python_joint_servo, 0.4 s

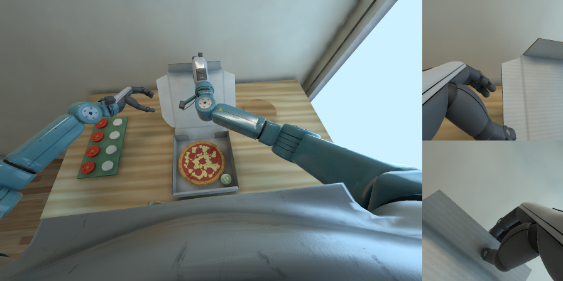R joints 48 7 -66 74 -60 -58 96, 652 -16 1045, 89 -1 -46, 46 -1 89, 2, tips 16 38 122, 21 55 124, 4 55 124. L joints 37 48 -46 89 78 -25 39, 562 193 961, 12 -78 -61, -99 -12 -3, 69, tips 15 -5 124, 21 -89 125, 4 -89 125. Torso joints 377. Base. Camera 110 -7 1415, 47 -5 -88, -11 -99 0
right.servo_j([0.830, 0.120, -1.146, 1.297, -1.043, -1.020, 1.676])
right.gripper.move(0.002)
right.move_thumb(0.016, 0.038, 0.122)
right.move_index(0.021, 0.055, 0.124)
right.move_middle(0.004, 0.055, 0.124)
left.servo_j([0.640, 0.838, -0.799, 1.560, 1.354, -0.436, 0.672])
left.gripper.move(0.069)
left.move_thumb(0.015, -0.005, 0.124)
left.move_index(0.021, -0.089, 0.125)
left.move_middle(0.004, -0.089, 0.125)
torso.move(0.377)
base.move(0.000, 0.000, 0.000)

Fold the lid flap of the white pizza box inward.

right.servo_j([0.829, 0.044, -1.275, 0.986, -1.490, -1.178, 2.138])
right.gripper.move(0.000)
right.move_thumb(0.016, 0.046, 0.120)
right.move_index(0.020, 0.049, 0.122)
right.move_middle(0.004, 0.048, 0.122)
left.servo_j([0.499, 0.771, -0.638, 1.538, 1.720, -0.285, -0.240])
left.move_thumb(0.015, -0.004, 0.124)
left.move_index(0.021, -0.088, 0.125)
